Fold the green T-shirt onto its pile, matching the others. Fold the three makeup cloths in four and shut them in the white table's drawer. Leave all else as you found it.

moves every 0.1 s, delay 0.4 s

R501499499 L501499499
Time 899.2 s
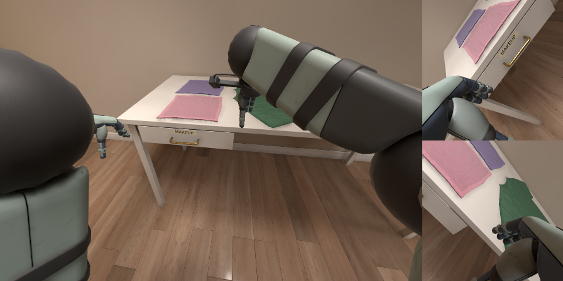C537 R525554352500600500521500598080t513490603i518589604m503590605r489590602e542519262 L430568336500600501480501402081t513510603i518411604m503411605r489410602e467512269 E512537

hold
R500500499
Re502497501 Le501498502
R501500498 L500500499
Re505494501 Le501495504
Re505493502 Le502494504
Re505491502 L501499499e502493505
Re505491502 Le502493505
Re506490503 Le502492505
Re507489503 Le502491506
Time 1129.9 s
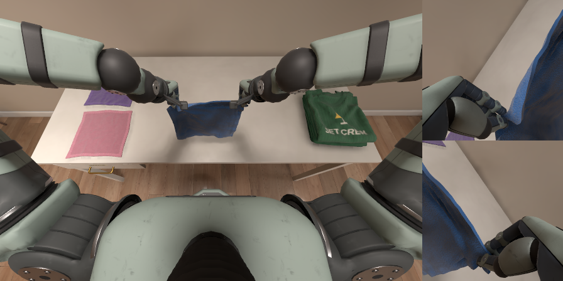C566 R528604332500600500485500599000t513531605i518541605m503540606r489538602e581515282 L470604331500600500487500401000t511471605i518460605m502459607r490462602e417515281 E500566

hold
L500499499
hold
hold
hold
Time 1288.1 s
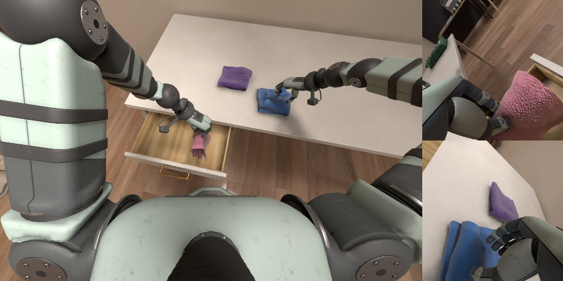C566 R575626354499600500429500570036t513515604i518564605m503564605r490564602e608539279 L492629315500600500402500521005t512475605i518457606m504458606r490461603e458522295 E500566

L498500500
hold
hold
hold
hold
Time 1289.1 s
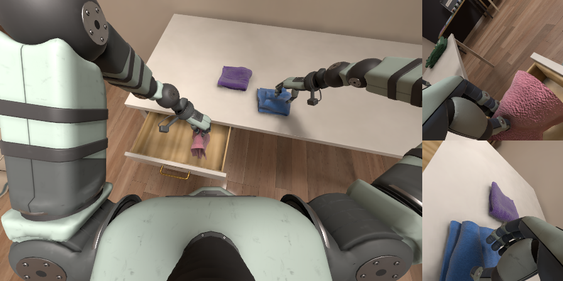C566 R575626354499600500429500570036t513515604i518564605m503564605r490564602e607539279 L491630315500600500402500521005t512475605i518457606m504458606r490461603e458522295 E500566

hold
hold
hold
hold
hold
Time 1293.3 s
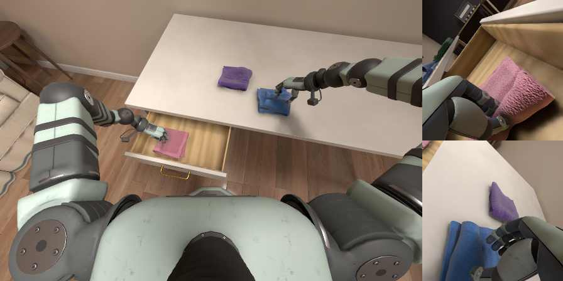C566 R575626354500600500429500570036t513515604i518564605m503564605r490564602e608539279 L441670326517599496404517520005t512474605i518457606m504457607r490461603e416571305 E500566

L497499499501500502500t502482493i499505497m500498497r500493500
R500499499 L497499499501500503500t501502499i499488500m500487499r499480500
L497499499501500503500t500510499i499482499m502482499r499480501
L497499500501500503500t500513500i499482498m502483499r500487500
L497499500500500503500t500511500r501491499
L498499499500500504500t500504500i500496500m501496500
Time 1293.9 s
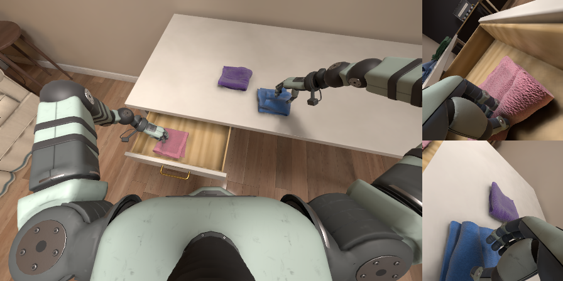C566 R575626354500600500429500570036t513515604i518564605m503564605r490564602e608539279 L441670326514599497403514521008t512473604i518453606m502452606r489454603e417569305 E500566

L498499499501500504500
L497498500501500503500
L497498500501500502500t500499500i500501500
hold
L499500499500500501500
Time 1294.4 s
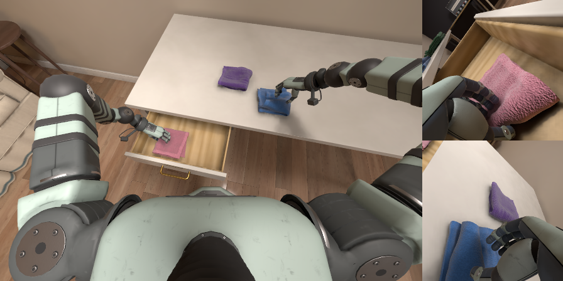C566 R575626354500600500429500570036t513515604i518564605m503564605r490564602e608539279 L439670326507600498402507521036t513485604i517436605m504436605r490437602e420566306 E500566

hold
hold
L496495500501500503500
L492490501501500505500
L494481500
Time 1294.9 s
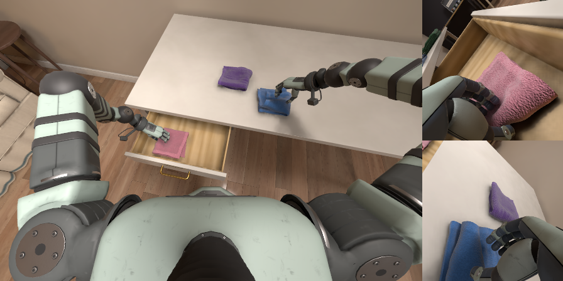C566 R575626354500600500429500570036t513515604i518564605m503564605r490564602e608539279 L438670326505600499402505521035t513484604i517437605m504437605r490437602e421565307 E500566

L497473499500500501500
L499469500500498500500
L499468500500496500500
L498469499500494500500
L498469499500493500500
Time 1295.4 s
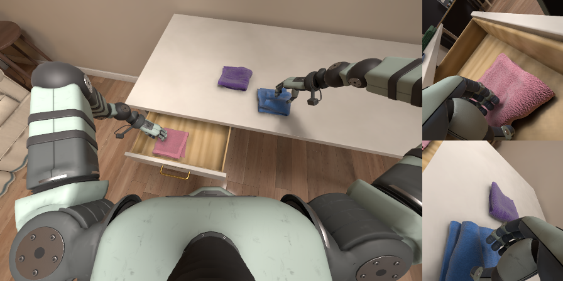C566 R575626354500600500429500570036t513515604i518564605m503564605r490564602e608539279 L435662327500600500402500521035t513484604i517437605m504437605r490437602e423557307 E500566

L498469500500493500500
L498470500500493500500
L498476500500495500500
L498482500500496500500
L499491499
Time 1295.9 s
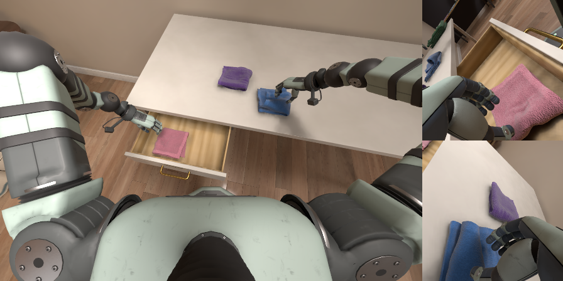C566 R575626354500600500429500570036t513515604i518564605m503564605r490564602e608539279 L435645327500600500400500509035t513484604i517437605m504437605r490437602e423541302 E500566

hold
hold
hold
R498499501500504500500t500496500i500504500m500504500r500504500
R495499503499508499500t500492500i500507500m500508500r500508500
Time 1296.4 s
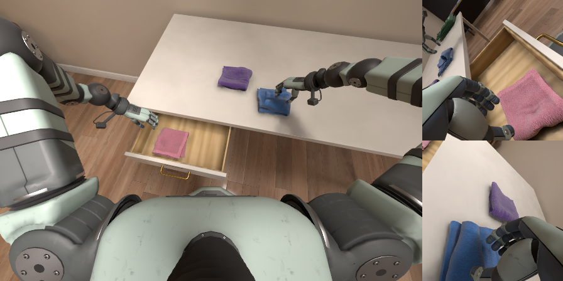C566 R575626354500600500429500570036t513515604i518564605m503564605r490564602e608539279 L434637327500600500400500503035t513484604i517437605m504437605r490437602e423534299 E500566

R493500505498513499500t500489500i500510500m500511500r500511500
R492500507498516499500t500488500i500511500m500511500r500511500
R492501507498518498500t500489500i500510500m500510500r500510500
R492501507498518498500t500493500
R493502506498518498500
R493503505498518499500 L500499499
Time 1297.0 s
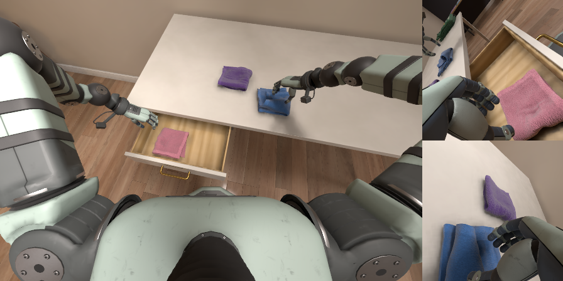C566 R573626356500600497443502582057t512505604i518574605m503574605r490575602e606538281 L434637327500600500400500503035t513484604i517437605m504437605r490437602e423534299 E500566

R494503505499518499500
R495504504499518499500
R495507504498518500500
R496509504498517500500
R497511503498516500500
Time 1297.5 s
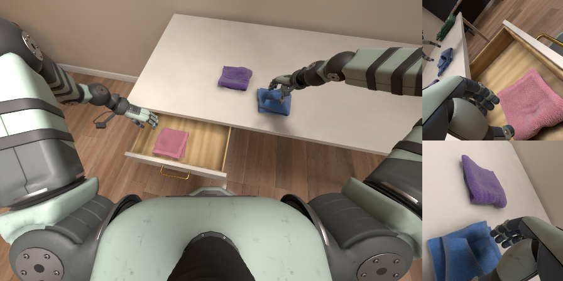C566 R569628360502600493474507596070t512498604i518580605m503580605r489581602e599536287 L434637327500600500400500503035t513484604i517437605m504437605r490437602e423534299 E500566

R499513500499513500500
R499514498500507500500
R499512497500502500500
R500507498
hold
